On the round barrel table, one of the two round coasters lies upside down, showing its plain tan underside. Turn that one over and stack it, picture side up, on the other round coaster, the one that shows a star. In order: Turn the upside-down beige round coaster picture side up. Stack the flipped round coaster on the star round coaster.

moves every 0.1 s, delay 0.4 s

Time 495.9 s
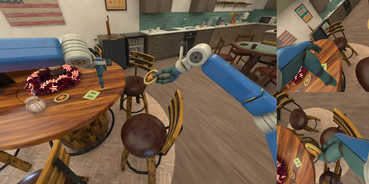C539 R520572371410534526541587527004t515534624i520554625m505554625e606568299 L454568365505598520514519403096t515518620i521389622m504389623e384523288 E503539

R451517506500497500500e468502514 L468505505503501495500
R451517506501497500500e467500513 L468506505503502495500
R452516506501497500500e466500511 L468506505503502496500
R453516505500497501500e464501510 L469506505503501496500
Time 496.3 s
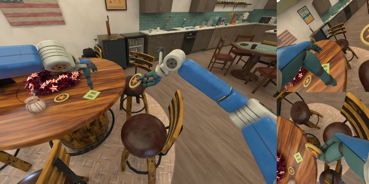C539 R499579372409535521540587529004t515534624i520554625m505554625e592571307 L440570366512596524513523403096t515518620i521389622m504389623e377526276 E503539

R452517505500496501500t501512497i500488495m500495499 L469508506503501495500
R452517506500496500500 L470510507504501495500
R451516506500497500500 L473515509504502495500
R452516506500497500500 L478519510504502495500
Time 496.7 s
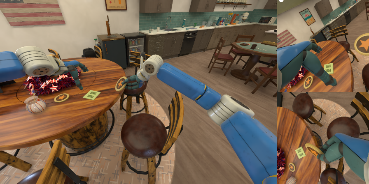C539 R481585374408535517539587531004t515534624i520554625m505554625e577572313 L428571368519594528512526404096t515518620i521389622m504389623e372528265 E503539

R452517506500497500500 L489523511503501495500
R452517506500497500500 L500525511502501496500
R456515505500497500500 L507523510501501498500
R460514505e458486492 L508519509501500499500
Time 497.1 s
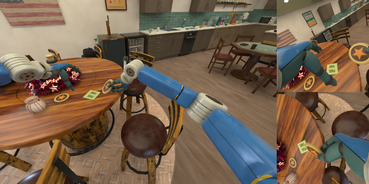C539 R457592376407535511536587533004t515535624i520554625m504554626e559573316 L414575371527591533512530406096t515518620i521389622m504389623e371529259 E503539

R469511505501498501500e467483494 L507514507501500499500
R478507505e476485494 L506511505501500499500
R489504504
Rt501512496m500494496 L502503502
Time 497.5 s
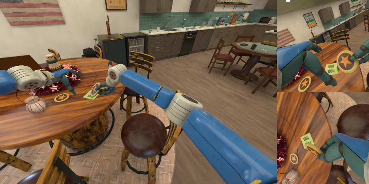C539 R437598377407535506535587535004t515535624i520554625m504554626e538571314 L412584374533588535512533406096t515518620i521389622m504389623e371531262 E503539

hold
hold
hold
hold
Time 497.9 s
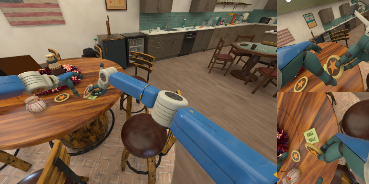C539 R427602377406534505534587537004t515535624i520554625m504554626e526565311 L415589376534587536513534407096t515518620i521389622m504389623e372533265 E503539

L502504503501501497500
L503508504501502494500
L503513505502502490500
L504516507502503488500
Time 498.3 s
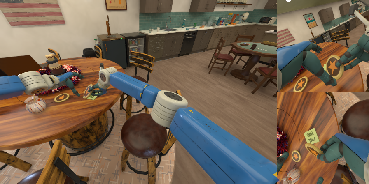C539 R427601378406534505534587537004t515535624i520554625m504554625e525565311 L414589376534587536513534407096t515518620i521389622m504389623e371534265 E503539

L505519507502504486500
L506518508503504486500
L507519508502502489500
L508517509501501493500
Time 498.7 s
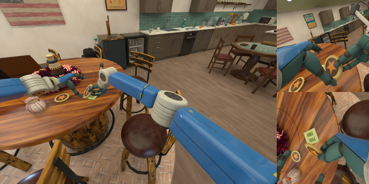C539 R427601378406534505534587537004t515535624i520554625m504554625e525565312 L415591377541583537514535407096t515518620i521389622m504389623e371535266 E503539

L509514509501501496500
L508511508t500496502i500506503m500505503
Rm500495498 L505507506t500488504i500512504m500511503
Li500513503m500512502
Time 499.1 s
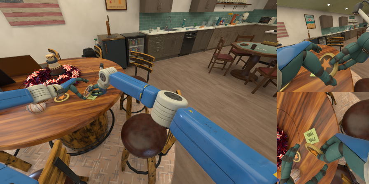C539 R427602378406534505534587536004t515535624i520554625m504554625e526565311 L419599380558573537516535408096t515518620i521389622m504389623e370546269 E503539

L501501502t500491503i500509502m500511501
L501501502t500506498i500501500m500512500
Lt500503499i500503501m500499500
Lt500497500i500505501m500498500
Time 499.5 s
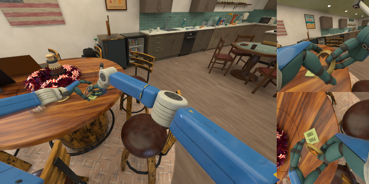C539 R427601378406534505534587536004t515535624i520554625m504554625e526565311 L422603382561570537516535408096t515514622i521394624m504393625e370553271 E503539

Lt500496501i500505501m500499500
L501501502t500495502i500506501m500502500
Lt500497501
Lt500491503i500511500m500507500
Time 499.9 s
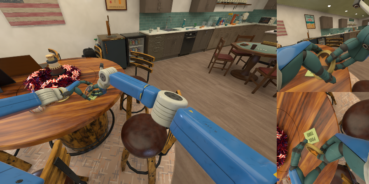C539 R427601377406534505534587537004t515535624i520554625m504554625e526565312 L422603382560570537516535408096t515514622i521401625m504403625e371553271 E503539

Rt501510497i500490496m501496498
Rt501508498i500492497m501497498
Rt501506498i500494497 Li500508501m500504500
Rt501505499i500495498m500497499
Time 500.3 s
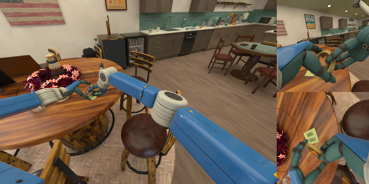C539 R427602378406534505534587536004t515535624i520554625m504554625e526565311 L422603382561570537516535408095t515512623i521402625m504401625e371553271 E503539

Ri500496498
Rt501504499i500496499
hold
Rt500503499i500497499m500498499
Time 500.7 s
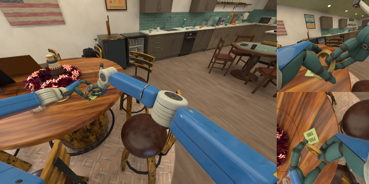C539 R427602377406534505534587537005t515534624i521554625m504555625e526565311 L422603382561570537516535408094t515513623i521404625m504403625e371553271 E503539

Rt500501500i500499500m500499500
R501501502t500499500i500501500m500501500
Rt500497500i500503500m500503500e505494504
R501501503t500495500i500505500m500505500
R502501503t500486500i500518500m500513499
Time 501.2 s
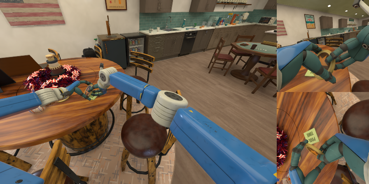C539 R427601378406534505534587537006t515533624i522555625m504555626e526565311 L422603382561570537516535408094t515512623i521403625m504403625e371553271 E503539

R502501502t500491500i500515500m500515499e504496504
Ri500510500e505494503 Lt501491502i499509501
Rm500505500
hold
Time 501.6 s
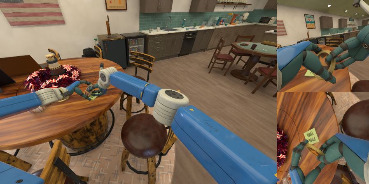C539 R427601378406534505534587537014t515530624i522559626m504559626e526564312 L422603382561570537516535408094t515513623i521403625m504403625e370553271 E503539

hold
Ri499500500
hold
hold
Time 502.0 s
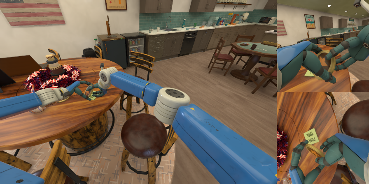C539 R428601378406534505534587537035t515522624i522572626m504572625e527563313 L422604382561570537516535408093t516512623i521404625m504404625e370553271 E503539

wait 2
Le497498493
Le497498493
Le497498493
Le496516487
L501501502e497498493
Lt499492503i500508501e498497493
Le497498493
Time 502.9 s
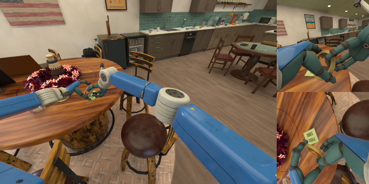C539 R428601377406534505534587537035t515522624i521572626m504572625e527563313 L422603382561570537516535408093t516512623i521404625m504404625e370553271 E503539

Le498498494
R502500502 L498502503e497498494
R508496501 L493506504
R515491500e524492510 L486509505498499501500e500490497
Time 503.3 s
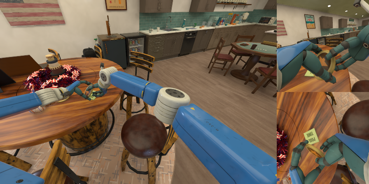C539 R428601377406534505534587537035t515522624i521572626m504572625e527563313 L422603382561570537516535408094t516513623i521404625m504404625e370553271 E503539

R522485499 L477507507496496504500
R529482497 L470503510493493506500e504465503
R534483496 L465500511490490509500e504470500
R538485496e542497506 L461496512488488510500e496505488
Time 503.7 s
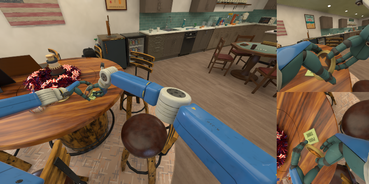C539 R429600377406534505534587536035t515522624i521572626m504572625e530563313 L421604382561570537516535408095t515514622i521405625m504404625e371553271 E503539

R539489495e542500504 L457500510485487512500e490541483
R539492495e542500501 L453499509484488512500e494568486
R538492495 L450497511485486512500e500548497
R539493496 L444496512484484513500e504523506
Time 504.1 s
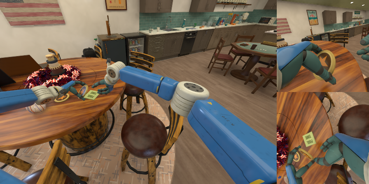C539 R440593375406534506534587537035t515522624i521572626m504572625e545560317 L410606386553577537522530407095t515514622i521404625m504404625e373544275 E503539

R540492496 L452495512486485512500
R540492496499499500500 L464495514489488511500
R542492496 L463496513489488511500t501490503
R540493495 L464496513489489511500
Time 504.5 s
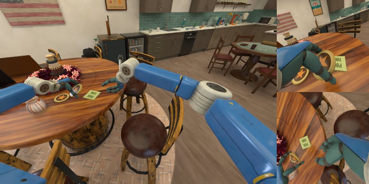C539 R456588373406534506534587537035t515522624i521572626m504572625e562561318 L394606389535589528533516407095t515514622i521405625m504404625e372562274 E503539

R537494495 L464497513489489511500
R532494496 L468498512490490510500
R525496498 L475498510493492507500
R517498499e515492494 L483498508496495505500
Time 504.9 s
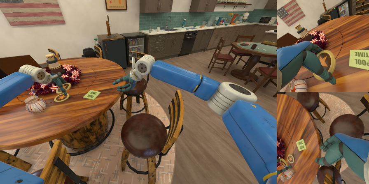C539 R472584370406534505534587536035t515522624i521572626m504572625e578560315 L374605393516598515548505413095t515514622i521404625m504404625e376562283 E503539

R508499500e508493497 L491499505498498503500
hold
L500501503500500501500
hold
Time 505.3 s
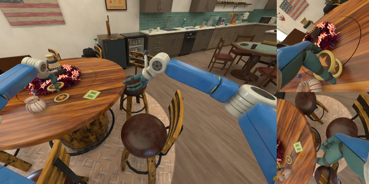C539 R486581368406534505534587536035t515522624i521572626m504572625e589560311 L360604396503600502560500420095t515514622i521404625m504404625e384561295 E503539

hold
hold
hold
R502501501 L500500502
